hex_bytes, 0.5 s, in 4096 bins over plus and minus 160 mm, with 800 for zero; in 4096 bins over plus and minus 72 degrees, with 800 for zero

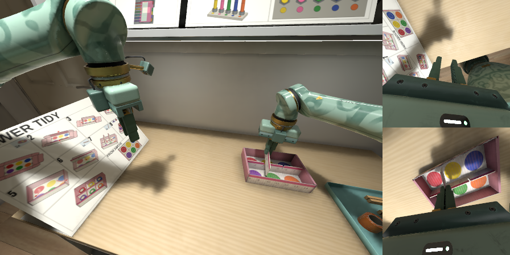R 299 349 362, 0 100 1, 91 1 -40, 1. L -147 182 251, 1 100 1, 69 0 -72, 24. Base. Camera 1238, 0 55 83, 100 0 0

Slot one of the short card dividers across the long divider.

8047FD8467FD7F9800FFF800800800800800800C80800800800
